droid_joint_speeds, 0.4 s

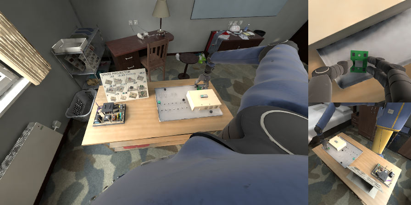R joints 84 70 -118 65 -57 12 46, 654 -864 826, 1 0 -100, 72 69 1, 38, tips 0 -31 176, 15 30 178, -15 30 178. Torso joints 845. Base. Head -26 53. Camera 123 -43 1652, 54 -26 -80, -43 -90 0

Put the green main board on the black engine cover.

[0.00, 0.00, 0.00, 0.00, 0.00, 0.00, 0.00, 0.80, 0.000, 0.014, -0.001, 0.000, -0.013, 0.000, 0.000, -0.012, 0.000, 0.000, 0.000, 0.000, 0.000, 0.00, 0.00]
